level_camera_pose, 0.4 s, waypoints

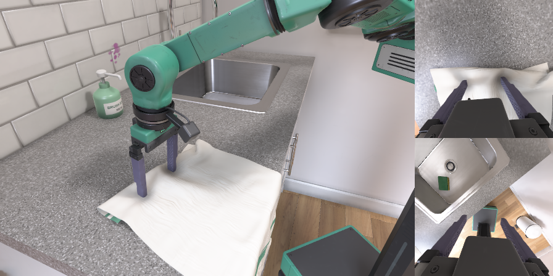R 352 134 987, 0 100 0, 93 0 37, 80. L -108 359 422, -9 99 6, 54 -1 84, 79. Camera 1284, -1 53 85, 100 2 0
R588534497500600500593500537080 L473590356491599506554499584079

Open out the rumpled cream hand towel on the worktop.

L460590371485598517573499569079
